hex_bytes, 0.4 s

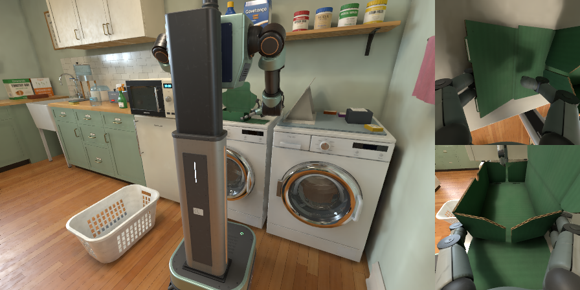R 198 312 1416, -78 41 48, 52 -3 86, 126, tips 0 -74 145, 12 79 144, -12 75 145. L -57 331 1561, 32 95 -7, 79 -31 -53, 40, tips 0 29 129, 12 -28 131, -12 -28 130. Base. Camera 1195, -1 35 94, 100 3 0

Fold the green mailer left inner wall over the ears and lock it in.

8008008008008008000F78008008008008008008008008007FF8A47BB69883F8109B380084380B8007A98118007C1811800800800
